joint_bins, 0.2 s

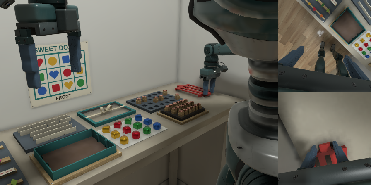R joints -37 42 44 79 54 -81 -10, 143 -649 28, 0 0 -100, 50 87 0, 44. L joints 88 47 -83 120 -89 95 -107, 384 162 296, 0 0 -100, 0 -100 0, 110. Torso joints 507. Base. Camera 91 515 398, 32 -89 -32, -94 -34 -1

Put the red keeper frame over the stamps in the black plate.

130 127 125 124 127 131 127 102 128 128 128 128 128 128 128 255 128 128 128 128
